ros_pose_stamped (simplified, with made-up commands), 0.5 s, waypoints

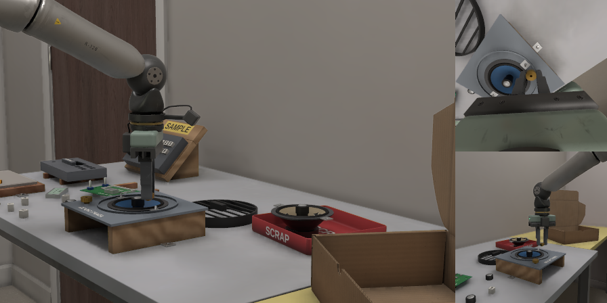R 417 -42 99, -1 0 -100, -63 -77 0, 21. Camera -320 -1269 408, 60 79 -16, 80 -60 0
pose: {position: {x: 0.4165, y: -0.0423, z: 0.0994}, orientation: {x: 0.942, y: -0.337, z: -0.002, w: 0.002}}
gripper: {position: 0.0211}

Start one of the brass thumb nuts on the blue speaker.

pose: {position: {x: 0.4339, y: -0.0412, z: 0.0906}, orientation: {x: 0.934, y: -0.357, z: 0.002, w: 0.001}}
gripper: {position: 0.0000}
